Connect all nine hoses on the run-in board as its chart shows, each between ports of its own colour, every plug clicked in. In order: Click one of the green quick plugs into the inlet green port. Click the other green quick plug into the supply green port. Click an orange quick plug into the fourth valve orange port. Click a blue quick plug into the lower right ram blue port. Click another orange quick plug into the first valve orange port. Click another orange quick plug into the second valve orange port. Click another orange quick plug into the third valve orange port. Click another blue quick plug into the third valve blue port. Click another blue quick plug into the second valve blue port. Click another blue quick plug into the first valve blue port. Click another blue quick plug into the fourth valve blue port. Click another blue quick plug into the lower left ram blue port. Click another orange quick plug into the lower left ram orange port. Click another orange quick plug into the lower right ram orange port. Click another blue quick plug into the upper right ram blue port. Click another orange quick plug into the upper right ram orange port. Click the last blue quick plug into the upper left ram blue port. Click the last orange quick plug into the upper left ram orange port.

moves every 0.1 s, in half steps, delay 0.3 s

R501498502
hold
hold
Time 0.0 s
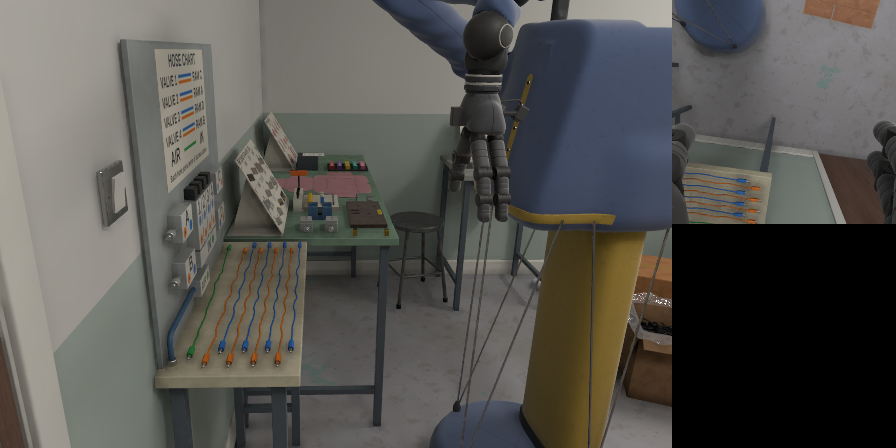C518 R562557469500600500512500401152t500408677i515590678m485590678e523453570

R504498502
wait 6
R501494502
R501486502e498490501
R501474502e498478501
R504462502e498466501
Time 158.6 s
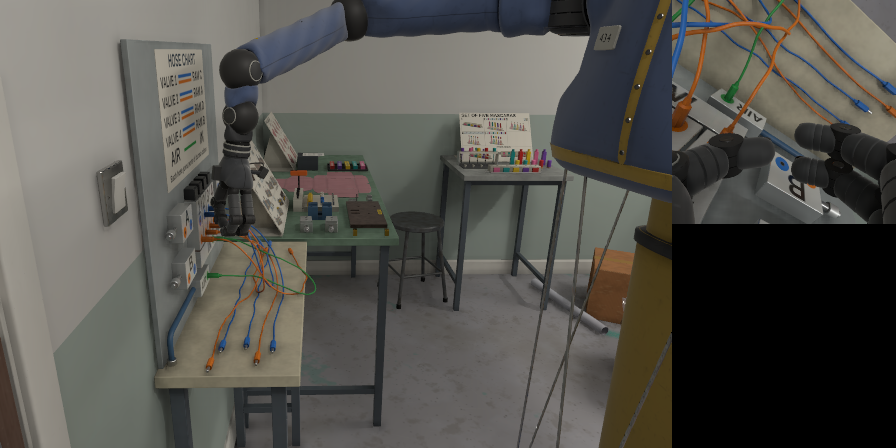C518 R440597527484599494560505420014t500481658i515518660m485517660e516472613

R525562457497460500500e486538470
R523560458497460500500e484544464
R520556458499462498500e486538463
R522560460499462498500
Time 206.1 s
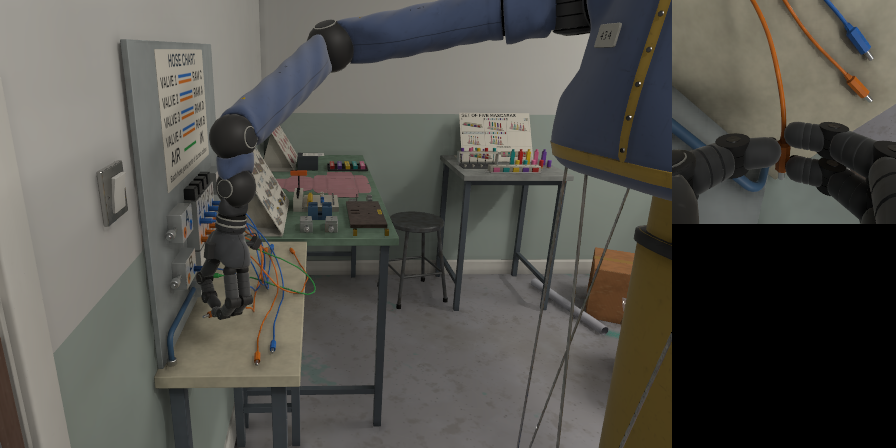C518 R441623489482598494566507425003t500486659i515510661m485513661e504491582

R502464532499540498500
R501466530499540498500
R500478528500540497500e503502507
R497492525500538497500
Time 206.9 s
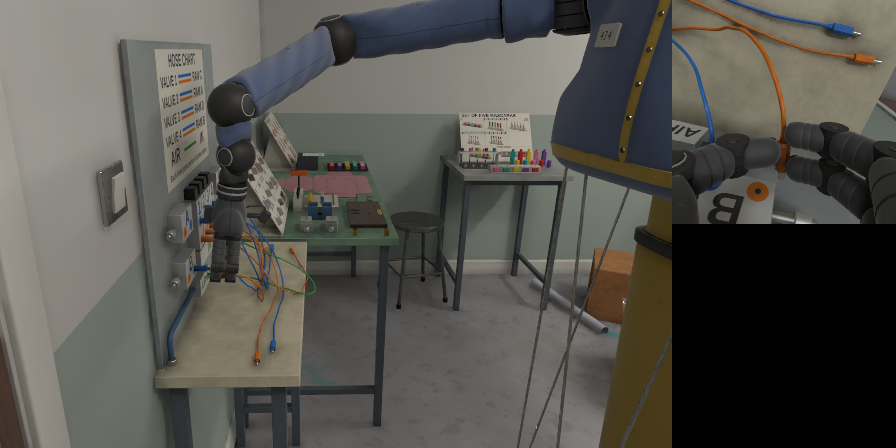C518 R440611502483599501518504402003t500486659i515510661m485513661e506488589

R483504498
R489500499
hold
hold
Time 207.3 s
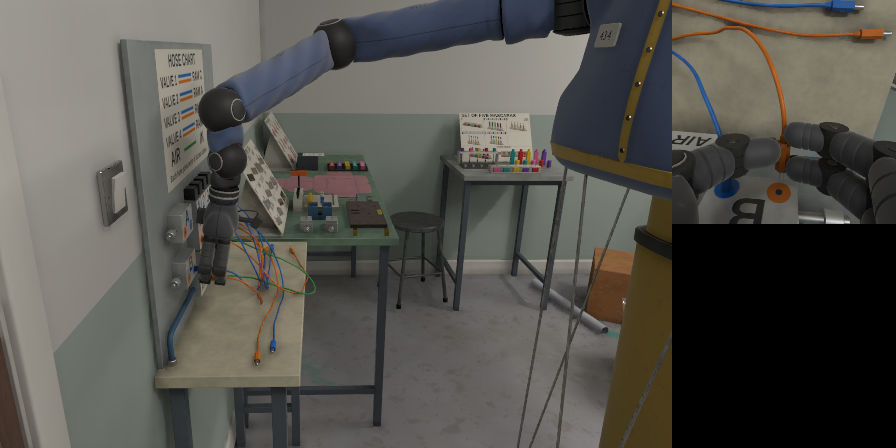C518 R436614504484599503504503400003t500486659i515509661m485512661e506490587

hold
R500500497501502502500
R496500495
R493500495
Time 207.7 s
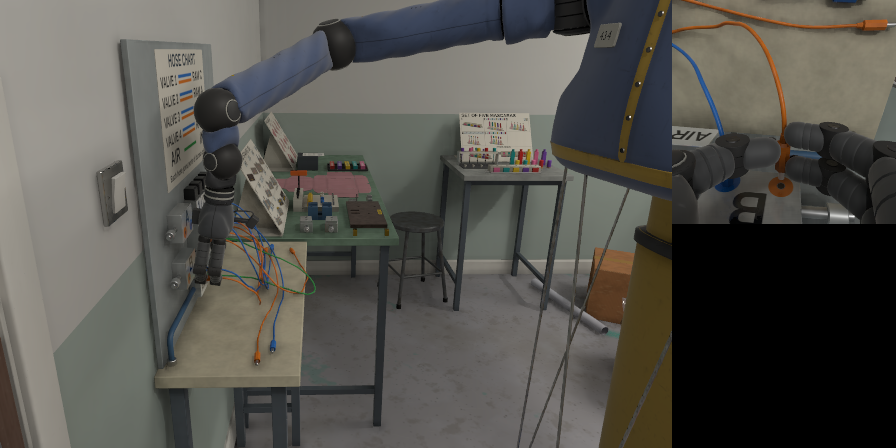C518 R434614504483599503504503400003t500486659i515509661m485512661e505490587

R492498496
R493498498
R493498498
R493500498
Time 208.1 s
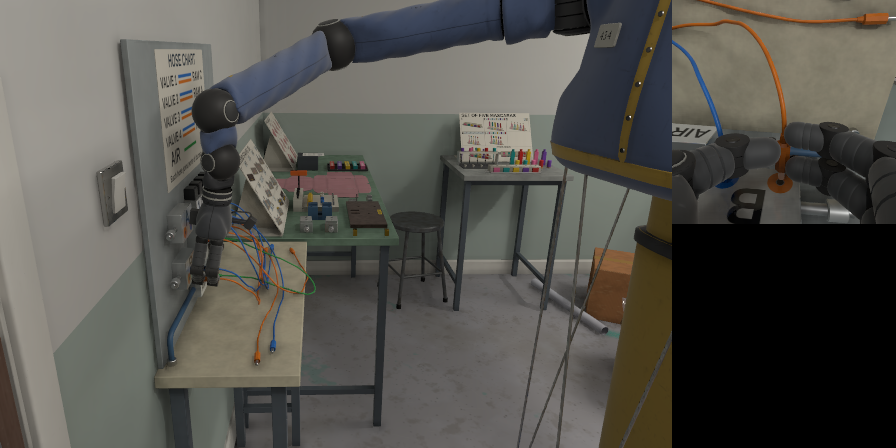C518 R432614504483598503503504400003t500486659i515509661m485512661e505491586

R495500497
Rt500515491i500487492m500486492
Rt500517489i500485491m500485491
Rt500518488i500484490m500483490
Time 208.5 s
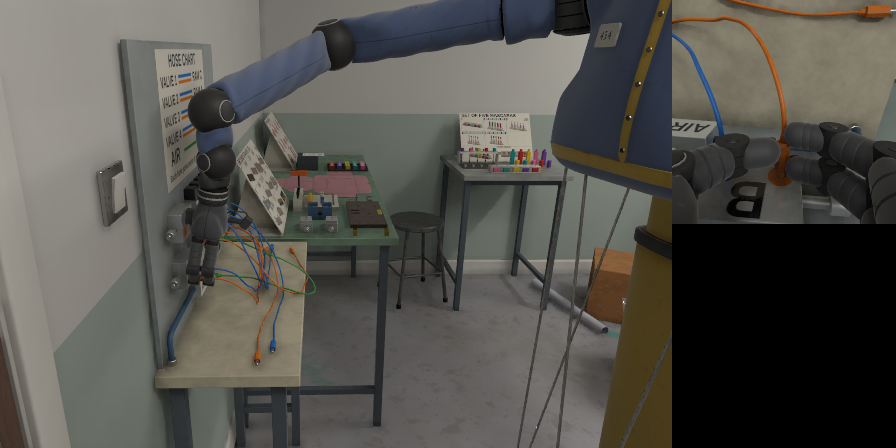C518 R431614504483598503503504400003t500486659i515509661m485512661e505491584

hold
R500498497501500502500
R497498497
R493498498
R489496499
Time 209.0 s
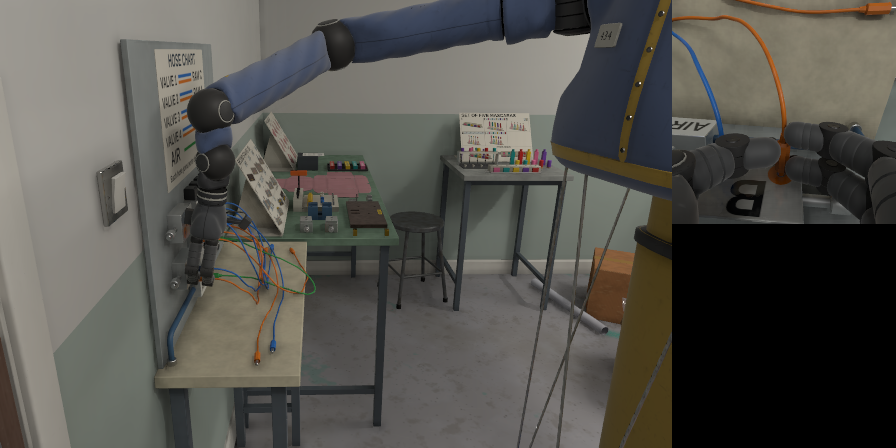C518 R430614504482598503503504400003t500486659i515509661m485512661e505491584

R486496498
R483496498
R485496497
R488496497
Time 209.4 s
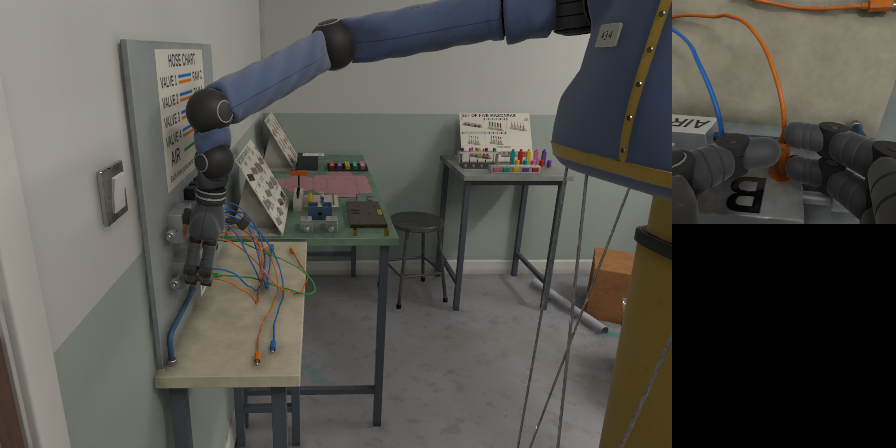C518 R429614504482598504503504400003t500486659i515509661m485512661e504491583

hold
R503498500
hold
hold
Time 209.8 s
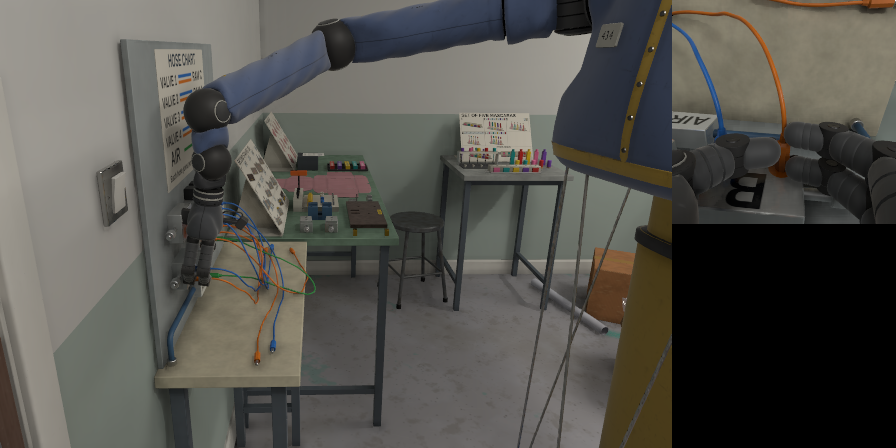C518 R428614504483598504503504400003t500486659i515509661m485512661e504491583

R502498499
hold
hold
R503498497
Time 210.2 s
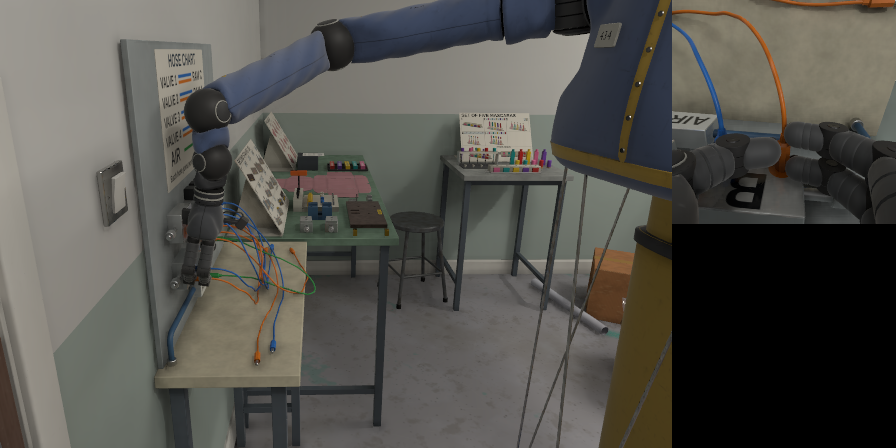C518 R428614504482598504503504400003t500486659i515509661m485512661e504491583

R506498498t500518488
Rt500513491i500489492m500488492
Rt500504496i500500496m500497496
Rt500497500i500507499m500504499
Rt500495500i500508499m500505499
Ri500508500
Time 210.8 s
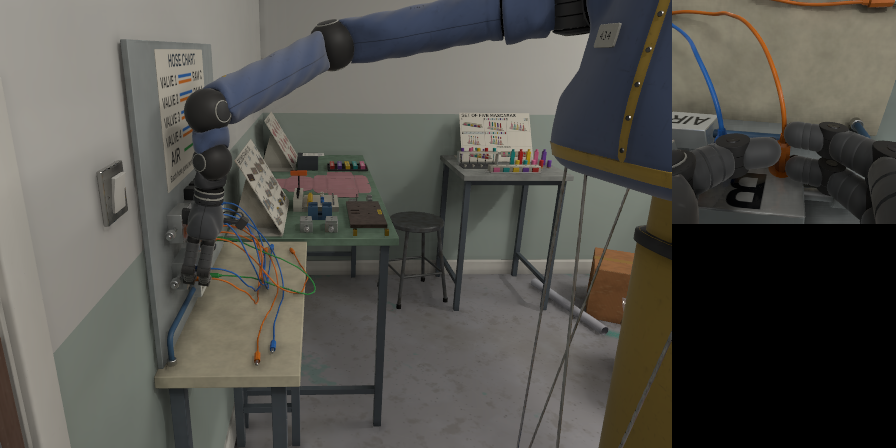C518 R428614504482598504503504400003t500486659i515509661m485512661e504491584

Ri500503500
Rt500499500
R506498498
R509488498
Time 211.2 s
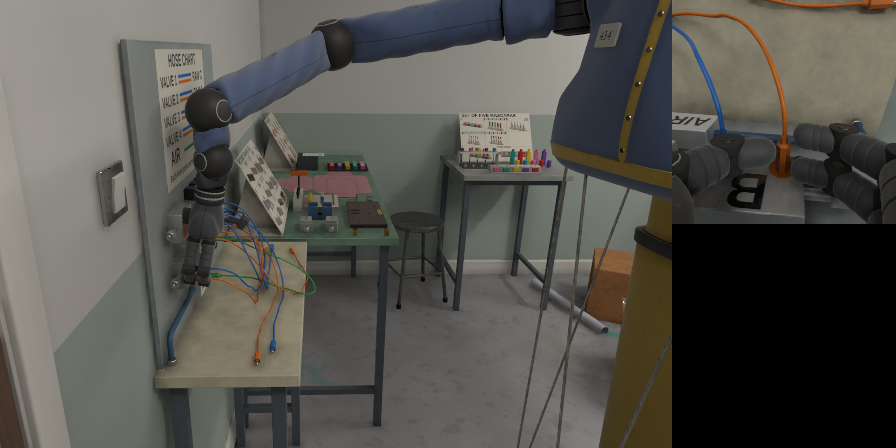C518 R429614504482598504503504400013t500482659i515517660m485517660e504491584

R512478498
R514474502500504500500
R516476510500508500500
R520470525499512498500
R523456538499518498500
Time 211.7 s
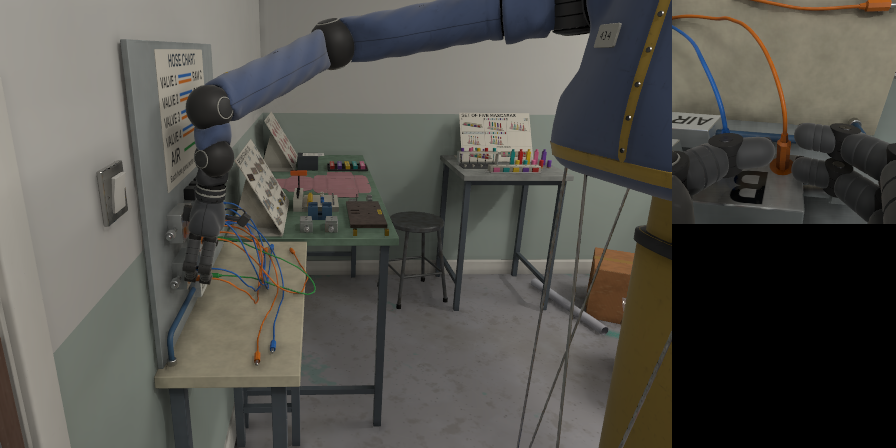C518 R430612504482598504503504400014t500481659i515517660m485518660e505490585

R524438552500526500500e511468540
R527428563500530500500e511440542
R524428575500532500500e515428547
R521440583500532497500e522448549
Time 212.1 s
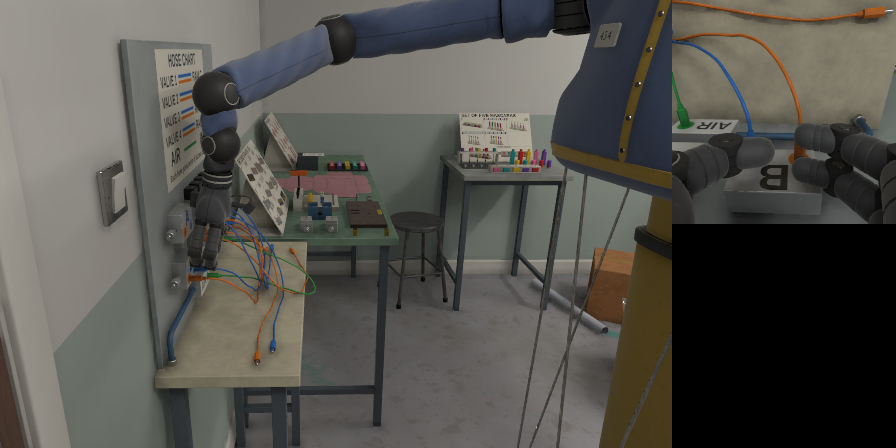C518 R433605509482598504494503400014t500481659i515517660m485518660e507487591

R514456594500532497500e524472552
R510472602500534497500e527472553
R509488608502534499500m500499500e530486553
R505488609500534500500e531498552
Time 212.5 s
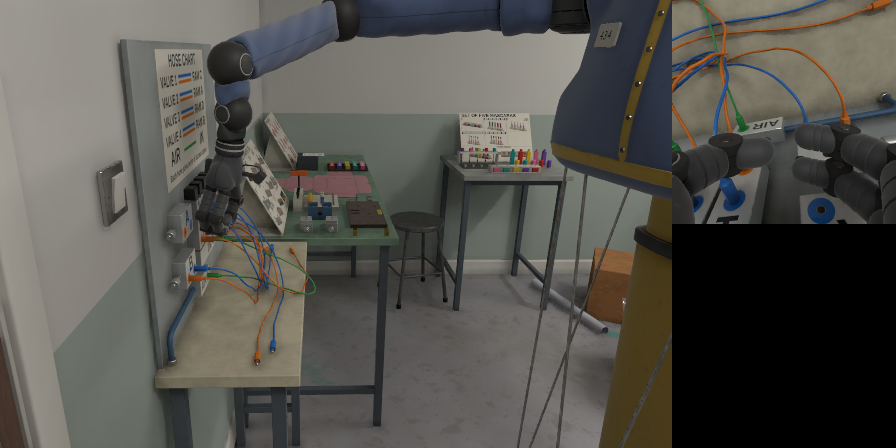C518 R438589527483598508469502405014t500481659i515517660m485518660e512470607

R509498613500534500500e535512554
R507500615500532500500e535516554
R508498612500532500500e535518547
R509498611500532500500e532516543
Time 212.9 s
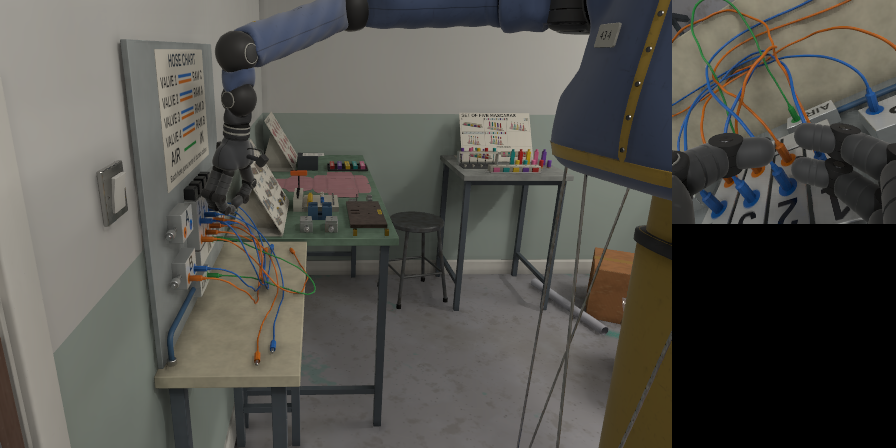C518 R439587551486598511447502415014t500481659i515517660m485517660e521466620

R512504611500532500500e530518540
R512508608500534500500e525518534
R513526602502534499500e519526521
R512536595501532502500
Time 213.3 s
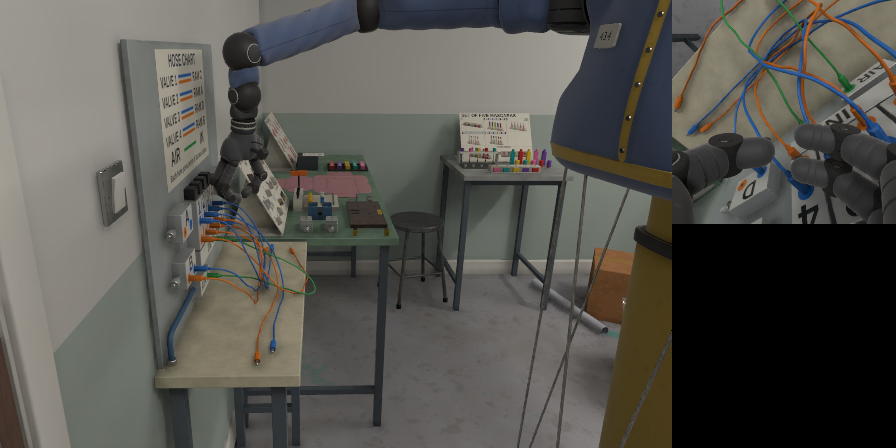C518 R440587575489598513429501430013t500481659i515517660m485517660e530467633

R510550589501532502500
R512566585501534502500
R514580576501534502500
R514586568501532502500e487550484
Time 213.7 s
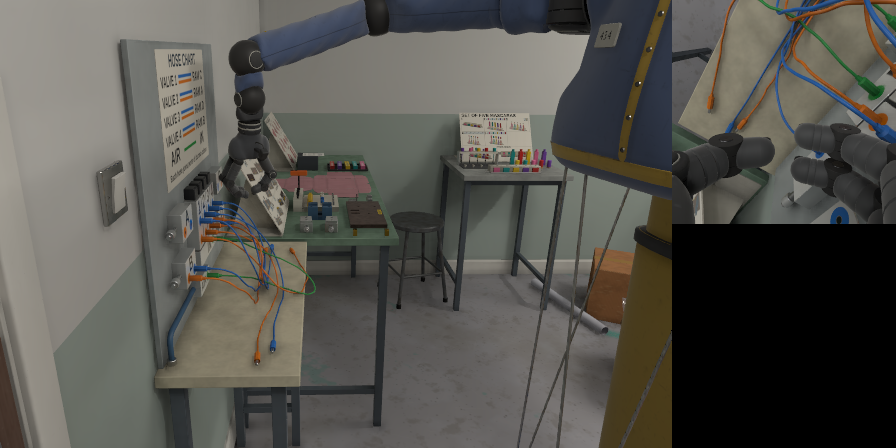C518 R441592595492599515416501446013t500481659i515517660m485517660e536469639

R511592558501532502500e479554473
R509596549500532503500e475560469
R510600541500532503500e469568461
R508598535500530503500e467574455
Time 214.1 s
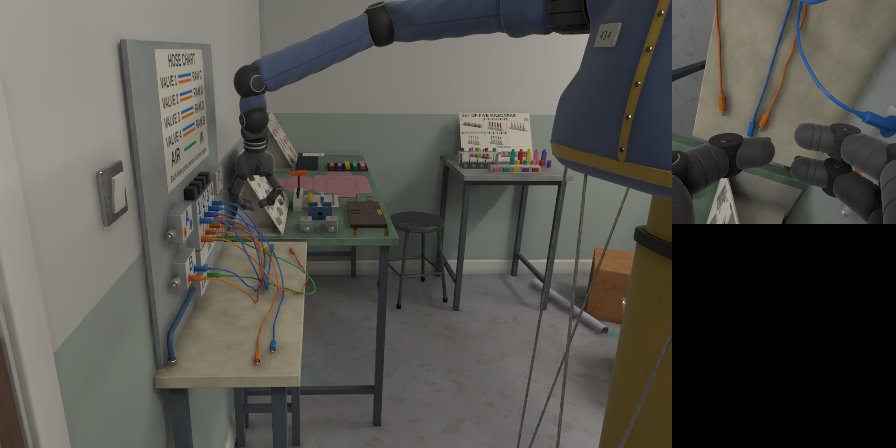C518 R443608612496598517405501469013t500481659i515517660m485517660e539476641

R508588527500526503500e473580457
R509572521501522502500
R507550515501516502500
R505530506500508503500
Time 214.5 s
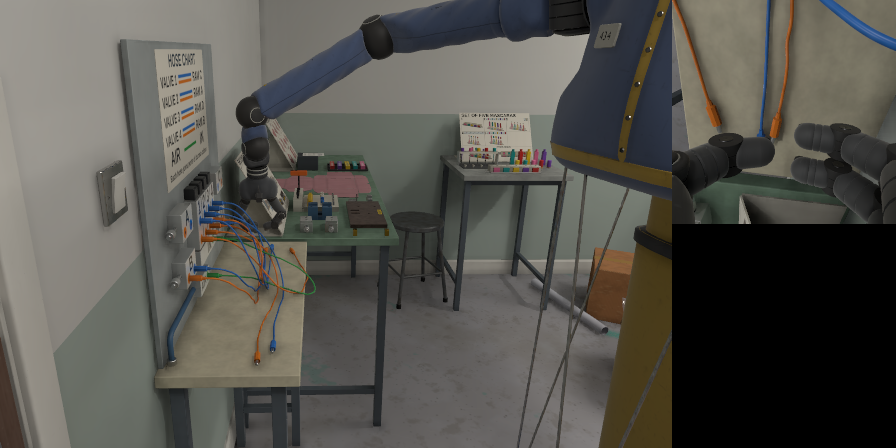C518 R444629622499598517400501491013t500481659i515517660m485517660e537486638

R504512502500504503500
hold
R503500497
hold
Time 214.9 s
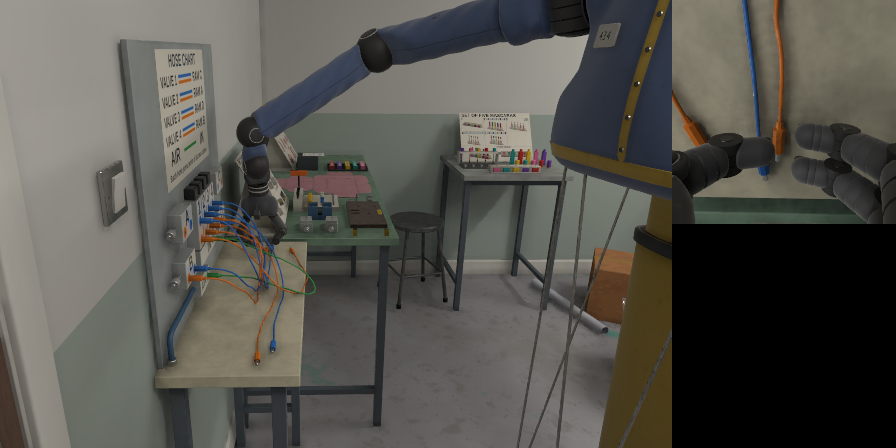C518 R445641625501598517400500503013t500481659i515517660m485517660e536494636

hold
R506504498
R507508499500498500500
R508510501
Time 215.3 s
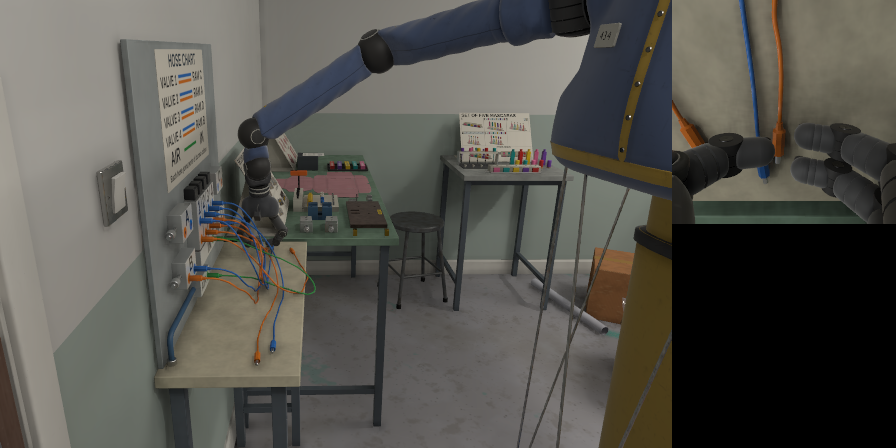C518 R445641626500598517400499504013t500481659i515517660m485517660e536494636

R508512501500498500500
R507514499
R504516499
R504514499
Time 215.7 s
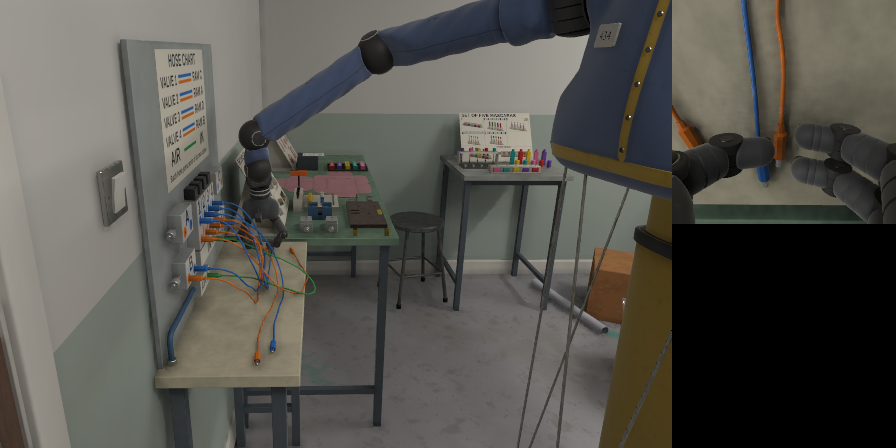C518 R446643626500598517400499503013t500481659i515517660m485517660e536495636

R504514499
R504514499
R506512498
Ri500497501m500496500
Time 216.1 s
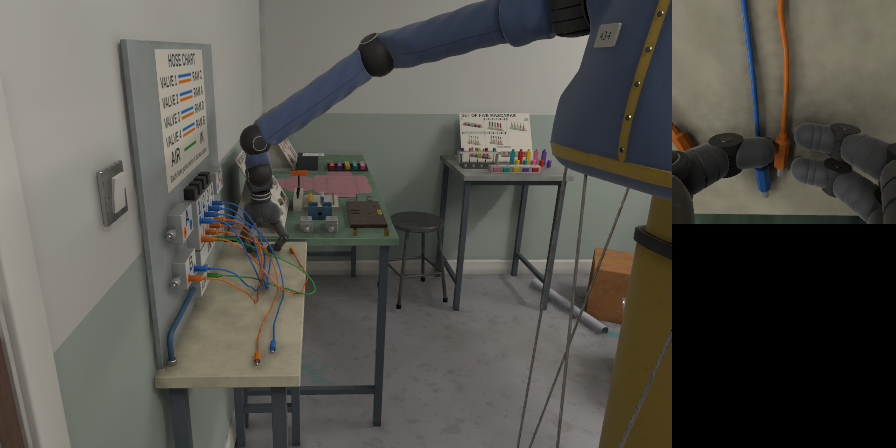C518 R446646626500598517400500502013t500481659i515517660m485517660e536496635

Rm500495500
Rt500499501i500497502m500495500
Ri500497502m500495500
Ri500497502m500495500
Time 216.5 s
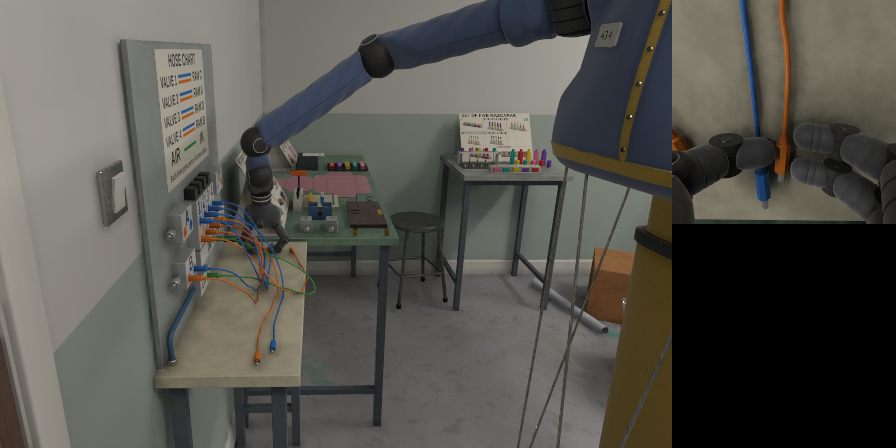C518 R446648626500599517400499503012t500481658i515516658m485516660e536497635

Ri500497502m500495500
Ri500497502m500500499
Ri500497501
Ri500497501
